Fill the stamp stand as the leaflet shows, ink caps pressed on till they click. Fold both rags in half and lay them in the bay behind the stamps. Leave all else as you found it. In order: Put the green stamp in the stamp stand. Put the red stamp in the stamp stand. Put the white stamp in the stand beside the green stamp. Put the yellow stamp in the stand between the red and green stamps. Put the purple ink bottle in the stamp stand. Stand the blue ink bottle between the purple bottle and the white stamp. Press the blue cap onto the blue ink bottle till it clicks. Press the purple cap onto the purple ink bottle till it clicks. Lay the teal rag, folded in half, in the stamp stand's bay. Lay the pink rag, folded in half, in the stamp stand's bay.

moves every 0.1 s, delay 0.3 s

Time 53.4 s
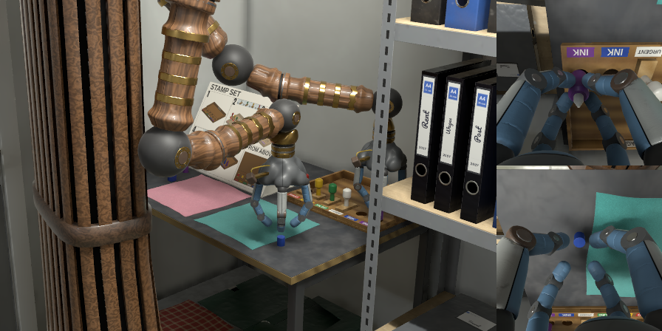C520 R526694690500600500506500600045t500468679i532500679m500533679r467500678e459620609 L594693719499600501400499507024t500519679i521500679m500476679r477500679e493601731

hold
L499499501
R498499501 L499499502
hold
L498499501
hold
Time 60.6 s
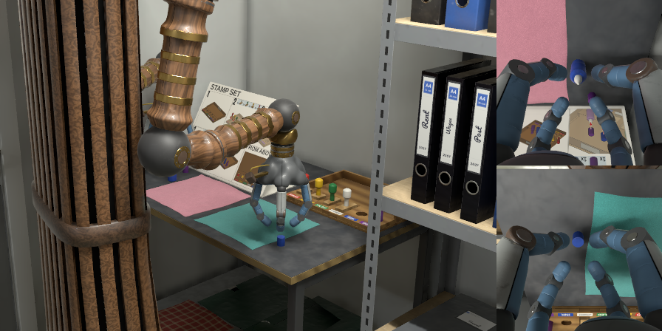C520 R526694690500600500506500600045t500468679i532500679m500533679r467500678e460620610 L445687810500600500400500506054t500536679i536500679m500463679r464500679e398620717

L501523499t500495500i495500500m500506500r505500500
L500519498t500495500i495500500m500505500r505500500
L500512498t500495500i495500500m500506500r505500500
L499505499t500495500i495500500m500506500r505500500
Lt500495500i495500500m500506500r505500500
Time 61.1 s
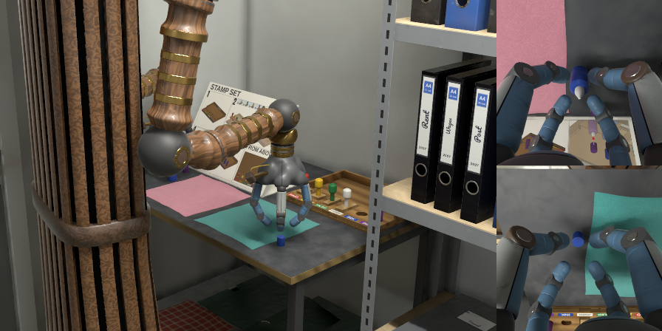C520 R526694690500600500506500600045t500468679i532500679m500533679r467500678e460620610 L446698810501600499400501506038t500529679i529500679m500471679r471500679e399620717

Lt500495500i495500500m500506500r505500500
Lt500495500i495500500m500506500r506500500
Lt500500499i494500500m500501499r501500499
Lt500497498i497500498m500506497r504500497
Lt500493496i491500495m500511494r510500495
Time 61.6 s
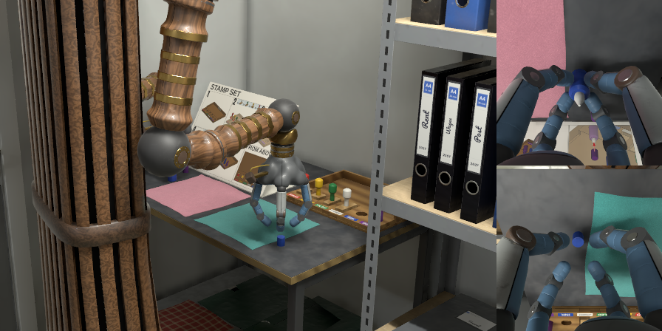C520 R526694690500600500506500600045t500468679i532500679m500533679r467500678e460620610 L446700810501600500400501506026t500523680i523500679m500477680r476500680e399620717

Lt500489495i488500492m500516492r515500492
L501497499t500492497i490500495m500513494r512500495
L504487497
L511475493
L526471484t500492496
L540472476t500491495i489499494m499514493r513500494
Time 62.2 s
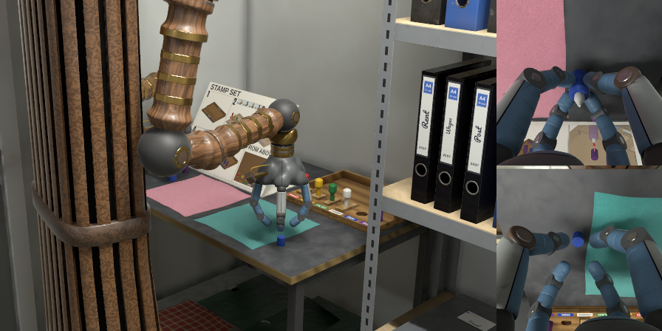C520 R526694690500600500506500600045t500468679i532500679m500533679r467500678e460621610 L446699810501600500400501506024t500522679i521500679m500478679r477500679e399620717

L548477472t500490495i487499493m499515492r514500493
L552483470499500500500t500489494i486500492m499517491r516500492
L554486469
L554488469
L554489469t500490495
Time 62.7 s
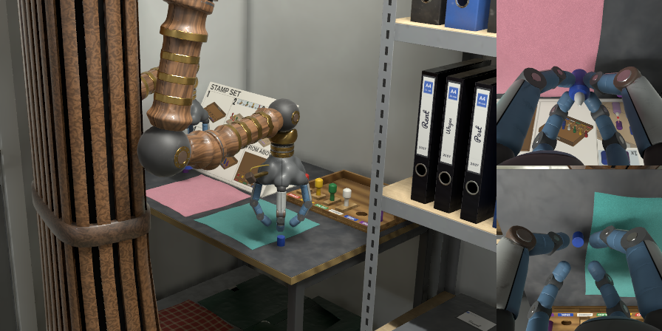C520 R526694690500600500506500600045t500468679i532500679m500533679r467500678e460621610 L465685798500600500400500506024t500522679i521500679m500478679r477500679e400620718

L554489469499500499500
L554489469
L553490469
L553491469
L554491469
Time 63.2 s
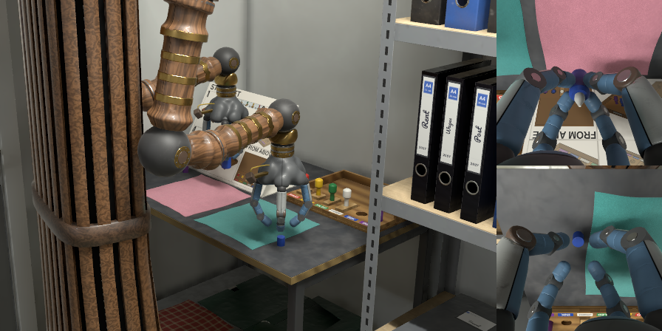C520 R526694690500600500506500600045t500468679i532500679m500533679r467500678e460620610 L496679781500600500400500506024t500521679i521500678m500478679r477500679e411623724

L554491469
L554491470
L554492470
L554493470499500499500
L554495470
